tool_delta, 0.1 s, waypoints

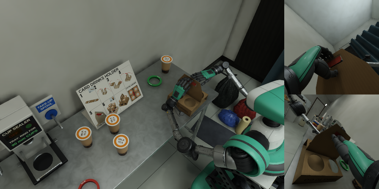R 412 1110 1032, -49 84 -23, -75 -54 -38, 28, tips 56 104 74, 27 143 97, 2 151 105, -17 145 98, -40 123 85. L 327 1042 982, 73 -5 68, 3 100 4, 50, tips 14 -14 124, 21 -79 126, 3 -79 124, -12 -80 122, -27 -82 109. Base. Camera 1233, 1 76 65, 100 -1 0

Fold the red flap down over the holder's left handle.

R504508508505501498501i500500500m507505494r500500500l500500500 L504500513500502501501t501500500i500500500m501499503r500500500l500501500 B501500500
